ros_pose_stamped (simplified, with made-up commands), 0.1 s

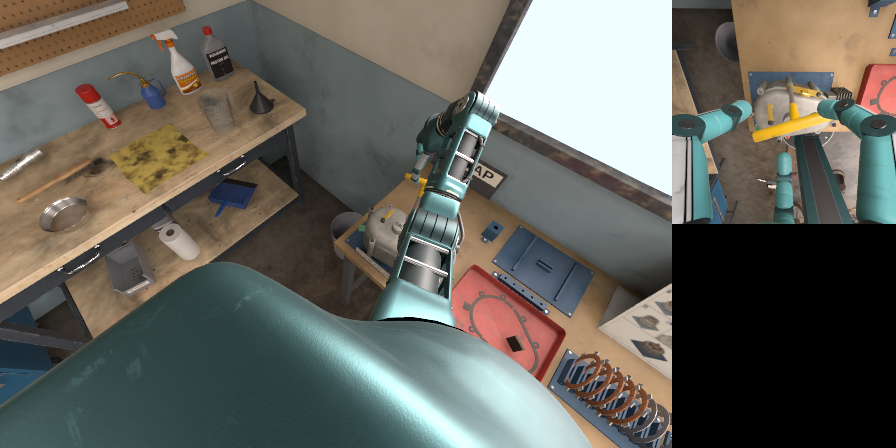R 621 251 316, 1 -1 -100, -48 -88 0, 77, tips 0 -47 152, 42 24 152, -39 23 152. Base. Camera 77 50 889, 36 37 -86, 72 -69 0
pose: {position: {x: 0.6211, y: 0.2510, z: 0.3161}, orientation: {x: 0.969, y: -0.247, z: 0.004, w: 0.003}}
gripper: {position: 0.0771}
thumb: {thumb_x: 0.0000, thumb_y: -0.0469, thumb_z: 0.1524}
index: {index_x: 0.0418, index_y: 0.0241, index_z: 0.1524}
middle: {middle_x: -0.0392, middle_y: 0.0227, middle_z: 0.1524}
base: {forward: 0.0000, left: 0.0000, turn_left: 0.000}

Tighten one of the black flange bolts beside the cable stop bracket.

pose: {position: {x: 0.6123, y: 0.2386, z: 0.3153}, orientation: {x: 0.995, y: -0.101, z: 0.001, w: 0.000}}
gripper: {position: 0.0710}
thumb: {thumb_x: 0.0000, thumb_y: -0.0459, thumb_z: 0.1522}
index: {index_x: 0.0402, index_y: 0.0233, index_z: 0.1523}
middle: {middle_x: -0.0392, middle_y: 0.0224, middle_z: 0.1522}
